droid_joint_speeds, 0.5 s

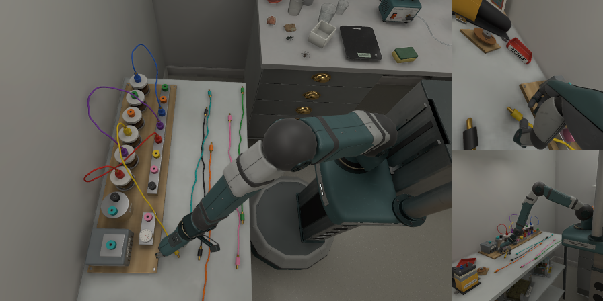R joints -24 56 102 -17 -6, 596 250 24, 6 -4 -100, 88 48 4, 16, tips 17 25 107, 17 69 107, 7 44 74. Torso joints 747. Base. Camera 477 358 994, -5 -44 -90, -100 -1 6

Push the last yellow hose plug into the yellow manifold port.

[-0.01, 0.12, -0.05, -0.06, 0.11, 0.83, 0.000, 0.000, 0.000, 0.000, 0.000, 0.000, 0.000, 0.000, 0.000, 0.000, 0.000, 0.000, 0.000]
